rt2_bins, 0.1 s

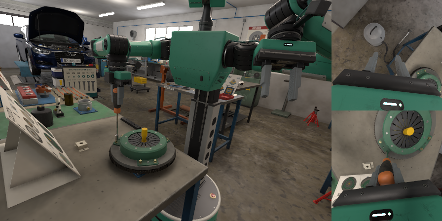R 576 -60 250, 0 -1 -100, -1 100 -1, 29. L 502 456 384, 43 21 -88, 42 -91 0, 45. Base. Camera 948 489 445, -74 -59 -33, -64 76 9

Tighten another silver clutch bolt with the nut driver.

0 128 128 127 128 128 128 254 128 128 128 128 128 128 150 128 128 128
